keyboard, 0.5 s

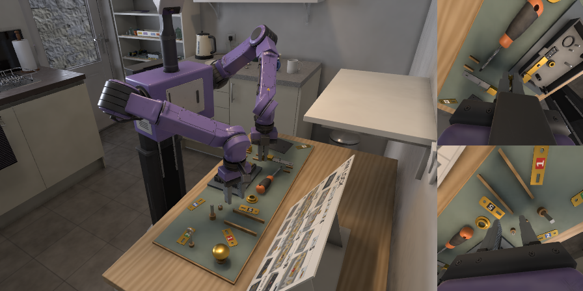R 35 609 717, 0 100 1, -87 0 -50, 39. L 155 598 935, 0 100 1, -100 0 2, 9. Base. Camera 679, -1 50 87, 100 3 0

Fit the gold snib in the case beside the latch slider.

R> a9 f12 s99 e7 L> a47 f11 s46 e20 x9
